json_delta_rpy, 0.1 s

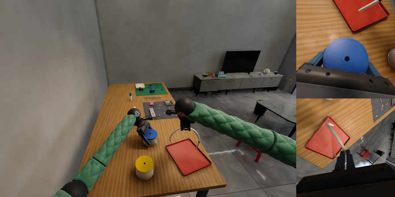R 730 -236 226, 37 -26 -89, 89 -17 42, 7. L 837 -44 45, -20 -55 -81, -94 34 0, 99. Camera 156 -6 724, 88 -2 -47, -3 -100 0

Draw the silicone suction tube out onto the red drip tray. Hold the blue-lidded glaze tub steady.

{"right": {"position": {"x": -8.3, "y": -3.2, "z": -4.4}, "rotation": {"roll": -2.7, "pitch": 0.3, "yaw": -2.0}, "grip": 0.00}, "left": {"grip": 0.84}}
